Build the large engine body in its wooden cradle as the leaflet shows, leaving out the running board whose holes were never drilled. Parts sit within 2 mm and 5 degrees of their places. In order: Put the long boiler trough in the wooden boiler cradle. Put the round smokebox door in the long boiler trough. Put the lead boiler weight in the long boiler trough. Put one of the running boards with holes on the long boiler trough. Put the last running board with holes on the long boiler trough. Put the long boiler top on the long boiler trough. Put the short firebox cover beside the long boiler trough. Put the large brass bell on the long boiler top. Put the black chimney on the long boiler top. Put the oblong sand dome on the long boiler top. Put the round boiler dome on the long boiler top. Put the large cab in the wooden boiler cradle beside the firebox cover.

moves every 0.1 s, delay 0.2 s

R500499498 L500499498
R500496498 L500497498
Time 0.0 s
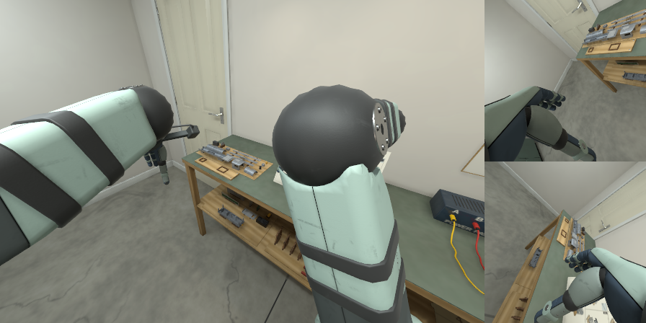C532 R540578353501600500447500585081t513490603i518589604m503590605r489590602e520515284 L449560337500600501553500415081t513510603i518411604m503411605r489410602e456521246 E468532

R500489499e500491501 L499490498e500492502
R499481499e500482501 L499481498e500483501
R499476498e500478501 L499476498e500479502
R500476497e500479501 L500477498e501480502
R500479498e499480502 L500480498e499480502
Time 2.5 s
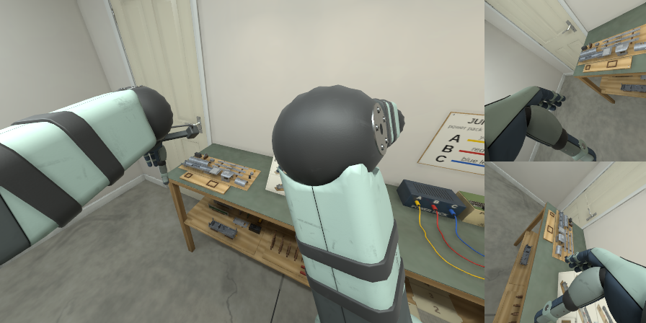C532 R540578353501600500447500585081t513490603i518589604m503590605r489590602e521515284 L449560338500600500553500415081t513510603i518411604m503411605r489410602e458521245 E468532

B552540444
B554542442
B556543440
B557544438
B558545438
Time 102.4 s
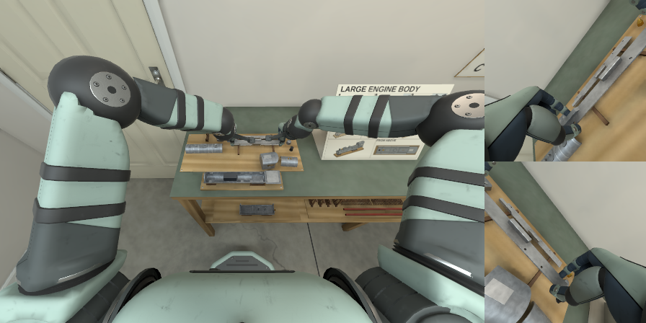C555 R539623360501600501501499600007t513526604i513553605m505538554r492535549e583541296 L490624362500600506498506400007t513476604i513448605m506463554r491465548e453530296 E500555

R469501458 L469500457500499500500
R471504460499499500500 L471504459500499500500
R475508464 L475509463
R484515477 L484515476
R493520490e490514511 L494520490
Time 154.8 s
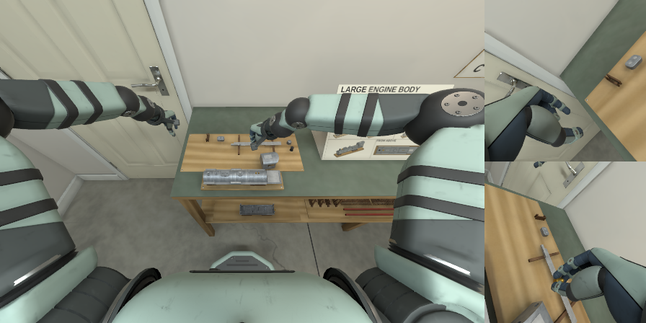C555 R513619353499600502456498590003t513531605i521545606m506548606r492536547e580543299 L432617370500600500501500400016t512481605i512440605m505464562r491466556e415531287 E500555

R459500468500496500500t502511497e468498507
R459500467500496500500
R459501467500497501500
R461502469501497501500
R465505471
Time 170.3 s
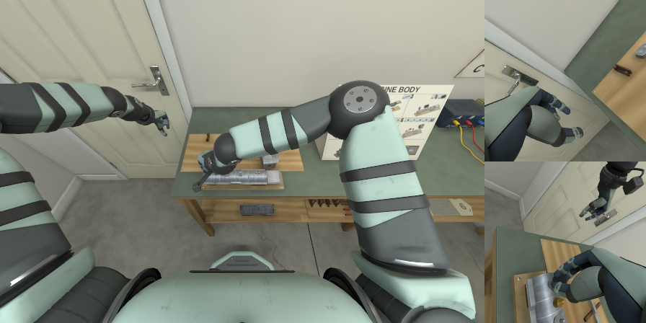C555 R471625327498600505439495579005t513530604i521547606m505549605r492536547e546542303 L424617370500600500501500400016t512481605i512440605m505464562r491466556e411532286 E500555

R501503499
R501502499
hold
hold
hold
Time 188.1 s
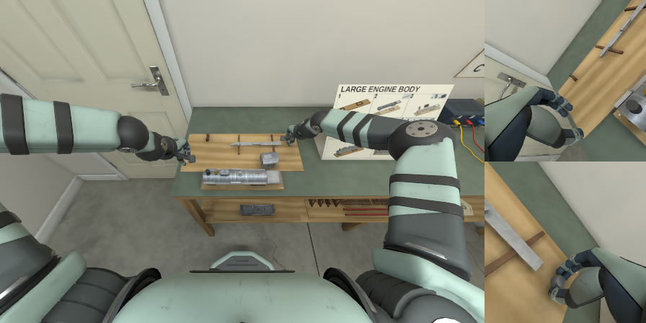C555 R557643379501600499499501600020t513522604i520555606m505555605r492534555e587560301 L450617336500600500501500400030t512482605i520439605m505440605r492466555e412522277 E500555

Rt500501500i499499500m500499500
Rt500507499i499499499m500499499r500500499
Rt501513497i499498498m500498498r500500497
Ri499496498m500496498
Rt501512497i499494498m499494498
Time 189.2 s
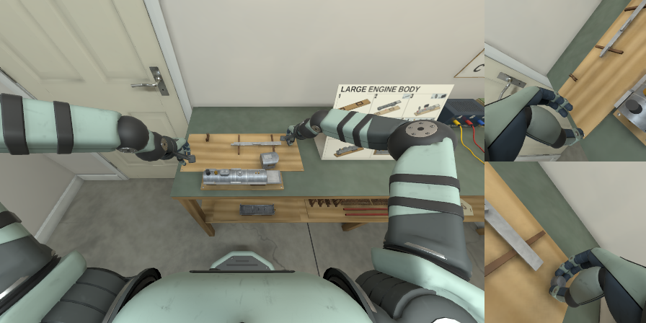C555 R557643379501600499499501600014t513524604i520550605m505552605r492534551e587560301 L450617336500600500501500400030t512482605i520439605m505440605r492466555e412522277 E500555

R500487499
R500478499r500501498
R499471499e503490496
R500468499e502488496
R500468499
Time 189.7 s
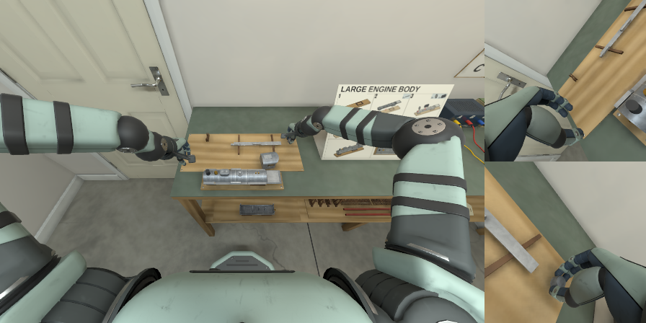C555 R557638378501600499499501600014t513524604i520550605m505552605r492534548e587557300 L450617336500600499501499400030t512482605i520439605m505440605r492466555e412522276 E500555

R499468498r500501500
R495470495
R484477485500498500500
R471486474500497500500
R464494467500496500500
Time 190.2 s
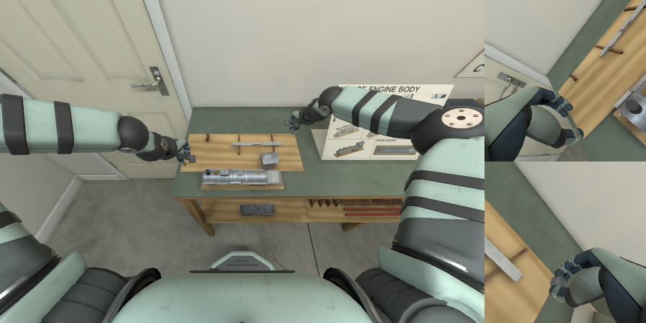C555 R556622378501600499499501600014t513524604i520550605m505552605r492536547e588549297 L450617336500600499501500400030t512482605i520439605m505440605r492466555e412522277 E500555

R461498465500496500500
R461500465500496501500
R462501465500496501500e489496504
R461500465500496500500e485496505
R461500464500496500500
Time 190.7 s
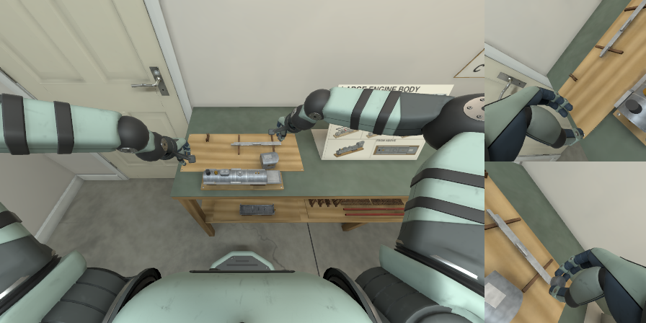C555 R538619362501600500493500600014t513524604i520550605m505552605r492536547e586543296 L450617336500600500501500400030t512482605i520439605m505440605r492466555e412522277 E500555

R461500464500496500500
R461500465500496501500
R462501465500496501500
R462501465500496500500
R464503466500496500500
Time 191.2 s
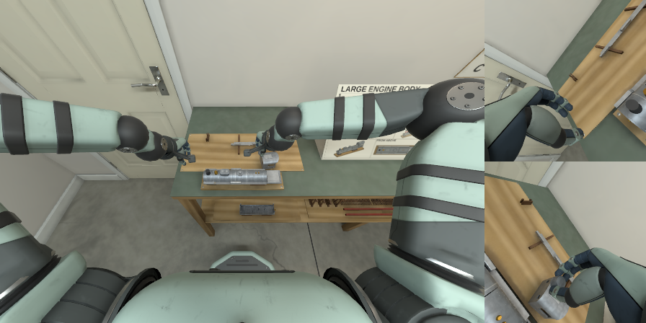C555 R517619344500600501485499599014t513524604i520550605m505552605r492536547e575538299 L450617336500600499501499400030t512482605i520439605m505440605r492466555e412522277 E500555

R467505470499496500500
R479508481e478505506
R493510492
R500507498500500501500
R502502499
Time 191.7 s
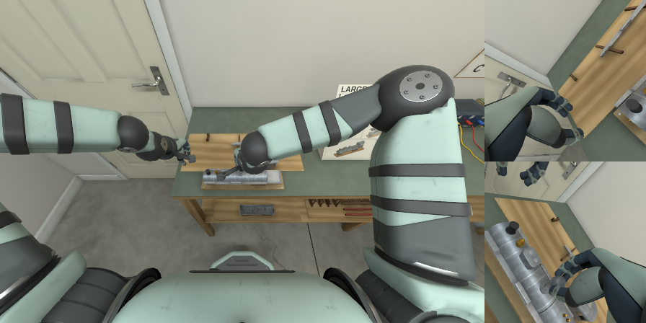C555 R500622329501600501479500598014t513524604i520550605m505552605r492536547e559536301 L450617336500600500501500400030t512482605i520439605m505440605r492466555e412522277 E500555

hold
hold
R501501499
R502503500
hold
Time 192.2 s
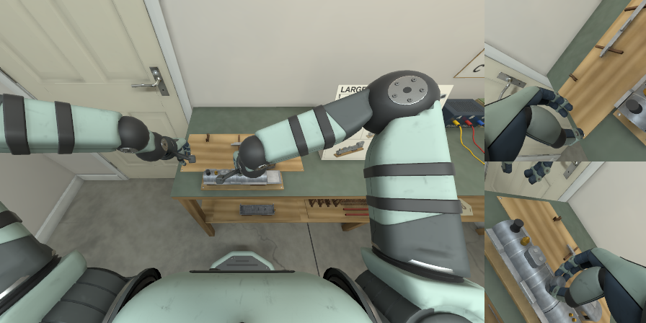C555 R499624328500600501479499598014t513524604i520550605m505552605r492536547e558538302 L450617336500600500501500400030t512482605i520439605m505440605r492466555e412522277 E500555

hold
hold
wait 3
R502500499
hold
hold
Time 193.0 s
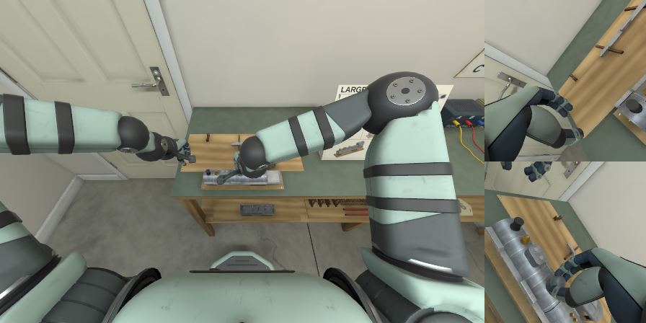C555 R500625329500600500479500598014t513524604i520550605m505552605r492536547e558539302 L450617336500600500501500400030t512482605i520439605m505440605r492466555e412522277 E500555

hold
R500501499
R500502499
R501503499
R501504498
hold
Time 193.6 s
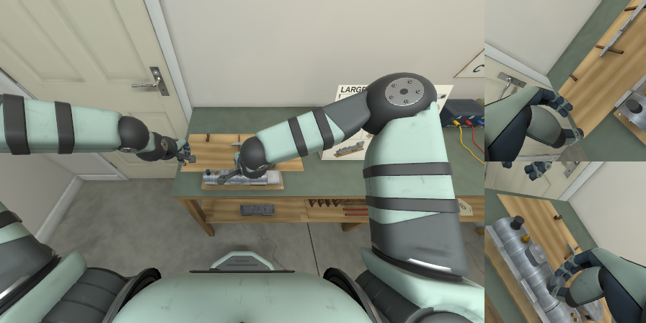C555 R500625329500600500479500598014t513524604i520550605m505552605r492536547e558539302 L450617336500600500501500400030t512482605i520439605m505440605r492466555e412522277 E500555

hold
hold
R501501499
R501502499t500508498i499496499m500496498
R501502499t500503499i500499499m500499499
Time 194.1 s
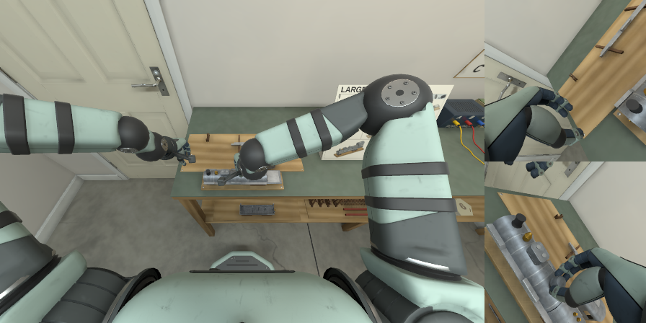C555 R500627328500600500479500598014t513524604i520550605m505552605r492536547e558540302 L450617336500600500501500400030t512482605i520439605m505440605r492466555e412522277 E500555

Rt500499500i500501500m500501500
hold
Rt500499500i500501500m500501500
Rt500499500i500501500m500501500
Rt500497500i500503500m500503500
Rt500494500i500507500m500507500r500499502
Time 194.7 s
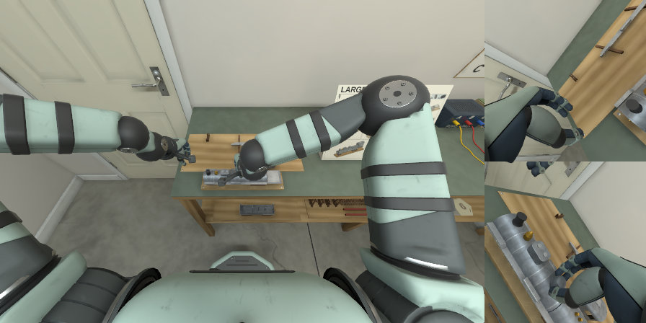C555 R500627329500600500479500598017t513522604i520552605m505553605r492536547e558540303 L450617336500600500501500400030t512482605i520439605m505440605r492466555e412522277 E500555

Rt500495500i500507500m500506500r500499504
Rt500498500r500498505
Rt500501500r500499505
Rr500499504
Rr500500503
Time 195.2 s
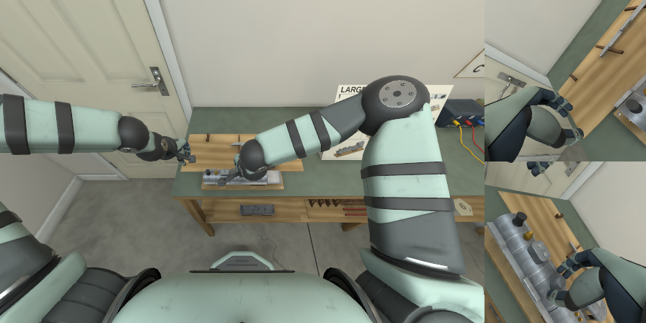C555 R500628328500600500479500598029t513518604i520559605m505560605r492534551e557540303 L450617336500600500501500400030t512482605i520439605m505440605r492466555e412522277 E500555

hold
hold
R500484499
R500471499
R501478498
R501492498
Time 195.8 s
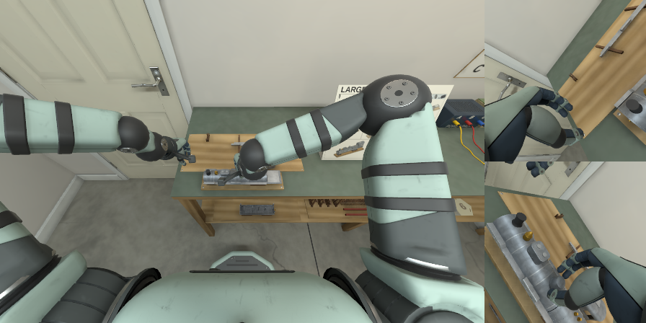C555 R500625328500600500479500598028t513519604i520559605m505560605r492534555e558539302 L450617336500600499501499400030t512482605i520439605m505440605r492466555e412522277 E500555

hold
hold
R501500499
hold
Rt500499500i499502500
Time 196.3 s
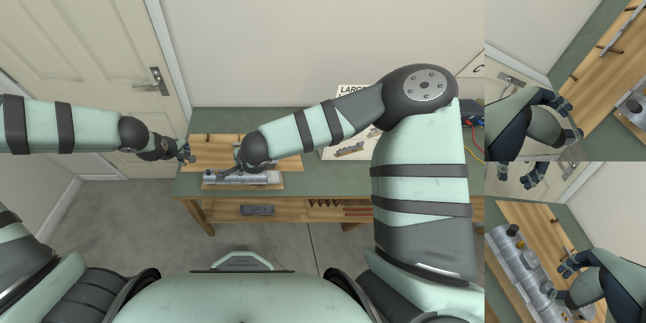C555 R500620328500600500479500598028t513519604i520559605m505560605r492534555e559535300 L450617336500600499501499400030t512482605i520439605m505440605r492466555e412522277 E500555

Rt499493502i499509502m500505501r500499505
Rt499483501i499519501m499514501r499502523
Rt500475499i498522499m499521501r498524543
Rt500477497i498521497m498521500r497548542
Ri498512498m499518499r499550525
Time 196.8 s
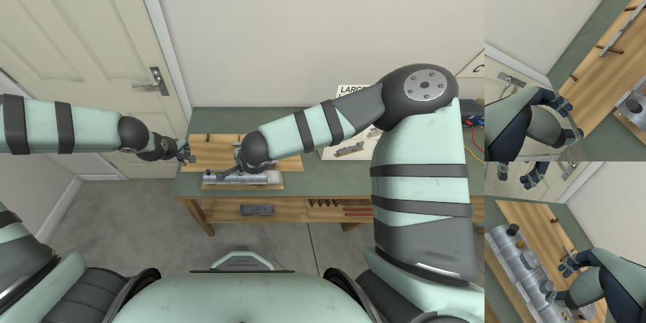C555 R500620328500600500479500598041t512513606i520568607m505565606r492532562e559535300 L450617336500600500501500400030t512482605i520439605m505440605r492466555e412522277 E500555

Ri499507499r500532507
Rr500515498
Rr500509498
hold
hold
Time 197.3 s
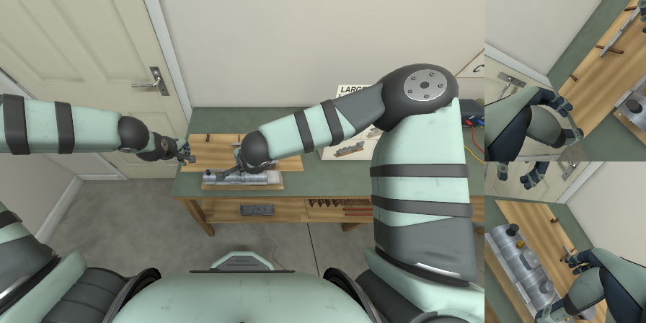C555 R500620328500600500479500598081t512490603i517588605m504589606r490583603e559535300 L450617336500600500501500400030t512482605i520439605m505440605r492466555e412522277 E500555

hold
hold
R516497511501501500500t500507502i500497501m500496500r500496500
R532495523501502499500i500495501m500495500r500494500
R540495528500503499500i500496500r500494500e540508497
R540495528i500498500m500496500r500496500
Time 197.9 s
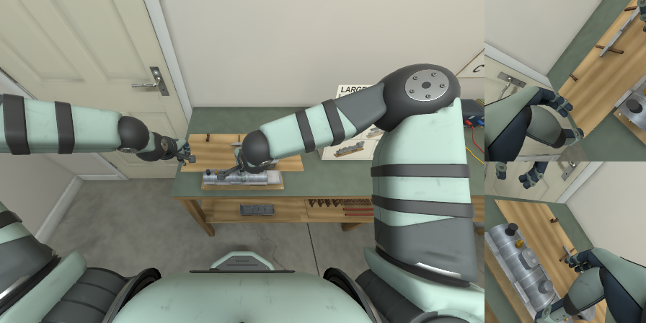C555 R503619330500600501479499598081t512490603i517587605m504589606r490589602e562535300 L450617336500600500501500400030t512482605i520439605m505440605r492466555e412522277 E500555

R539495527500502499500i500501499m500496500
R537496527500503499500i501503499
R530504522t500503501i501506499m500501500
R522514516500502500500t501508501i500503499m499500500
R513522508t500500499i500505499
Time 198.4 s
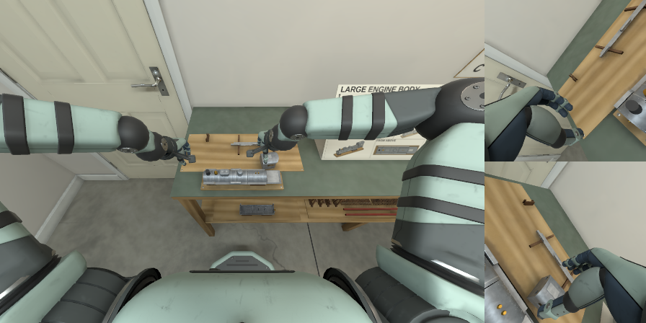C555 R523617345502600500484500599072t512496605i517579607m504582606r490583602e580538296 L450617336500600500501500400030t512482605i520439605m505440605r492466555e412522277 E500555

R505524502t500498499i500501499m500499500
R500520499i500502499
R499514498i500501499
R500507498
Ri500503498
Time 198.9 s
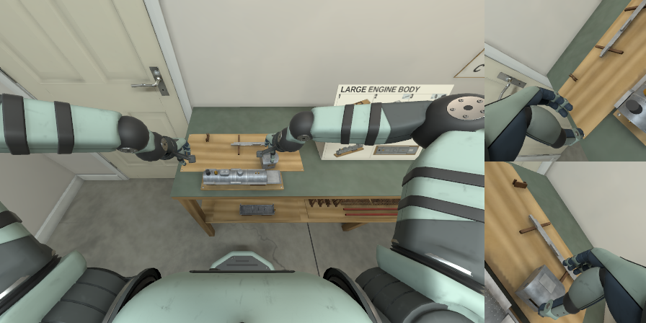C555 R529627350501600500485501599071t512498605i517580607m503582606r490583602e584545298 L450617336500600499501499400030t512482605i520439605m505440605r492466555e412522277 E500555

Rt500503501i500506499
Rt500508501i500504499m500499500
Rt500499500i500504499
Ri500499499
Rt500499500i500501500
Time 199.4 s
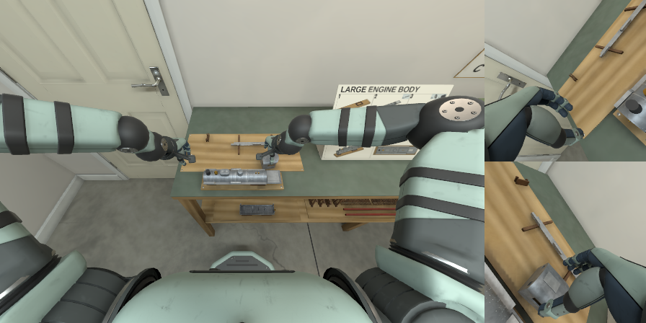C555 R529629350502600500485500599070t512500605i517583606m503582606r490583602e583546299 L450617336500600500501500400030t512482605i520439605m505440605r492466555e412522277 E500555

R499499499t500506501i500499501m500499500
Rt500499500i500501500m500500499
Rt500499500
Rt500502500i500499500m500499500
Rt501509501i500496501m500498501
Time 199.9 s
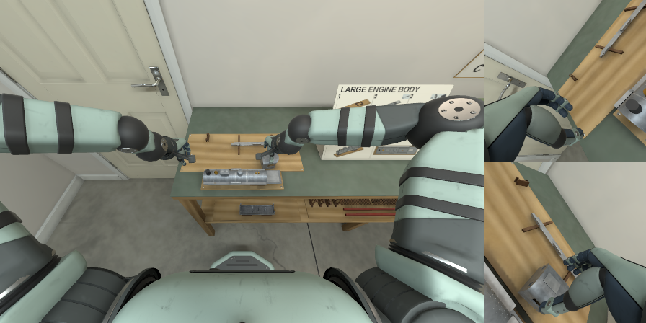C555 R528629350502600500485500599070t512500605i517583606m504581605r490583602e583546299 L450617336500600500501500400030t512482605i520439605m505440605r492466555e412522277 E500555

R501504499t500498499i500500499m500500501r500499500
R501512499500500499500t500497500i500502500m500499500e500511504
R501519499t500503500i500499500m500498500
R500523499t500497499i500500499m500501499
R500522499t500501500m500500499
R500519499t500509500i500496500m500497500
